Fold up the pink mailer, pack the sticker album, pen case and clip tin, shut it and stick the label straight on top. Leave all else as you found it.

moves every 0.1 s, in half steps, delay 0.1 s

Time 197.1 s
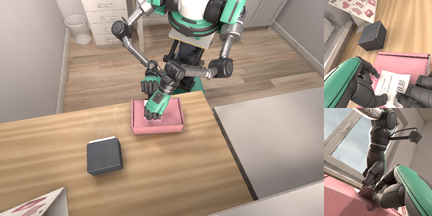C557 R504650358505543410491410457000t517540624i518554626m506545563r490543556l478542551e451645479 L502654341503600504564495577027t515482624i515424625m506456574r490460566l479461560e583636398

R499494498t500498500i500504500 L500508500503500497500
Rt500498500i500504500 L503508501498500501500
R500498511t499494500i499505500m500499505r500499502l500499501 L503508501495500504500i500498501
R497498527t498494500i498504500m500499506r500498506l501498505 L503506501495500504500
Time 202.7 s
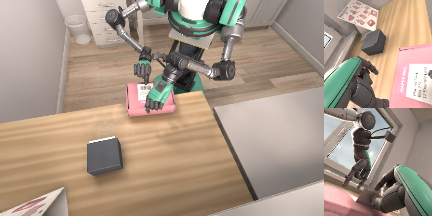C557 R494645378505543410491410457005t515532625i515561626m507544574r490540566l479539559e440640499 L504649350500599487570509571052t514499625i515407626m507456574r490460566l479461560e591643400

L521498522471522491500
L521502522471522491500t500503500
L518502521471522491500
L519502523473522491500
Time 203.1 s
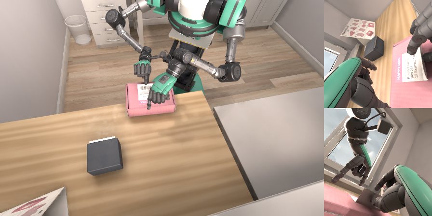C557 R494645378505543410491410457005t515533625i515561626m507544574r490540566l479539559e440640499 L509648354502594466581518555066t515508624i515399625m507456574r490460566l479461560e600646401

L521502522473522491500
L521504522471522491500
L520502520471522491500
L520502520472522489500e552496502
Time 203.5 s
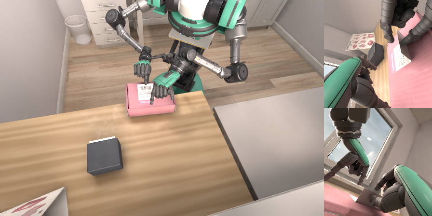C557 R494645378505543410491410457005t515533625i515561626m507544574r490540566l479539559e440640499 L513648358500585447590523537065t515507624i515399625m507456574r490460566l479461560e611647402

L520504520472522489500
L520504520471522491500
L523502521471522491500
L523504521473522491500
